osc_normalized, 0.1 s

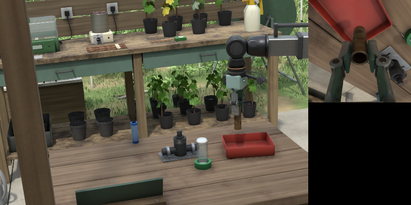R 666 -47 158, 0 0 -100, 49 87 0, 25. Base. Camera 834 1679 770, 7 -95 -31, -100 -5 -7

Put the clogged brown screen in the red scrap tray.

[-0.018, -0.001, -0.104, 0.001, -0.004, 0.001, 0.54, 0.000, 0.000, 0.000]
